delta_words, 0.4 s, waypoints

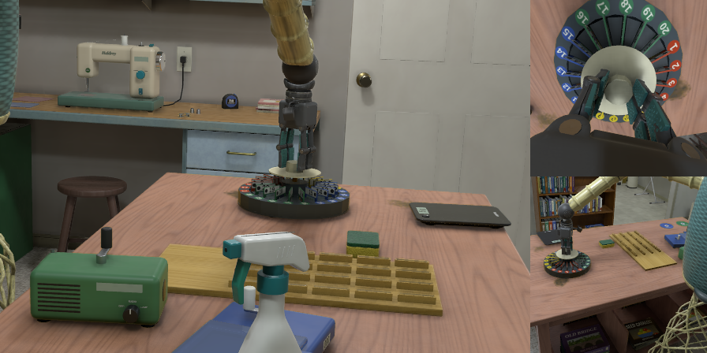R 91 396 2017, 0 100 0, -80 0 60, 42. Base. Camera 1271, 1 21 98, 100 -4 0

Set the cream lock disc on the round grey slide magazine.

R right 1 up 1 near 2 close 16 B500500500
